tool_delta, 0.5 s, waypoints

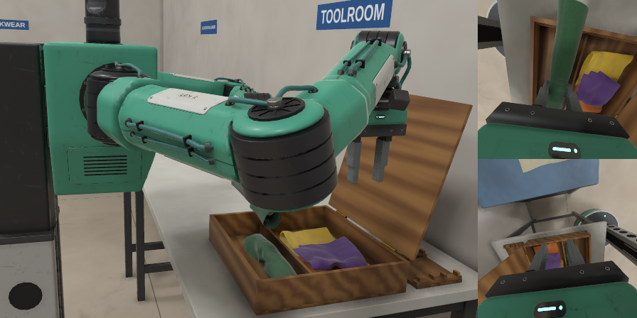R 230 213 769, 1 100 0, -95 1 -31, 40. L 53 353 1088, 2 100 -5, 96 -1 30, 31. Base. Camera 1378, 1 24 97, 100 -4 0

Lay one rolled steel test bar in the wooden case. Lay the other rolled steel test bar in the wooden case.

R500500500 L452478520500496500491 B500500500
